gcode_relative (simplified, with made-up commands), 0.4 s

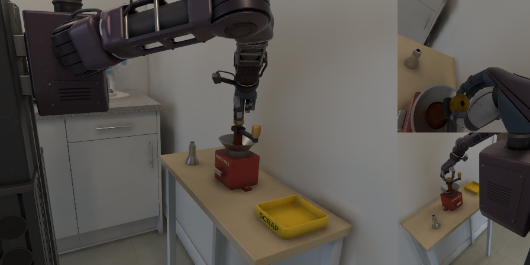R 477 -99 194, 1 -1 -100, 51 86 0, 24, tips 13 21 104, 21 58 105, 5 57 105, -8 35 48, -18 34 43. Base. Camera 42 -771 386, 40 87 -28, 91 -41 1

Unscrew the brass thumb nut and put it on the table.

G91 G1 X-0.6 Y0.7 Z0.0 A0.0 B0.2 C39.3 S9.2
